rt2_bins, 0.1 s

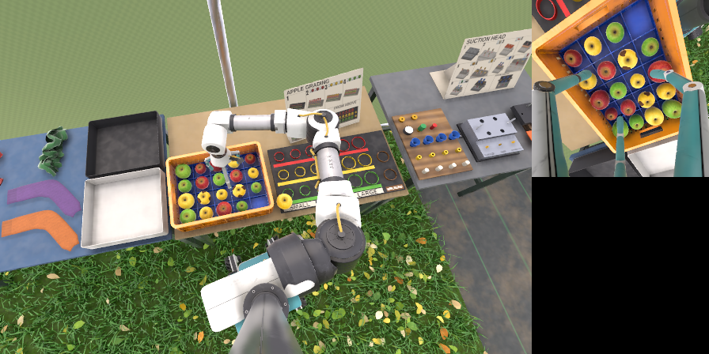R 490 -32 200, 0 0 -100, -37 93 0, 125, tips 0 -68 200, 60 35 200, -60 35 200. Base. Camera 29 -28 1253, 33 -14 -93, -39 -92 0

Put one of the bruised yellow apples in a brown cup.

0 121 124 120 130 129 140 100 128 131 128 126 127 128 131 127 128 128 128 128
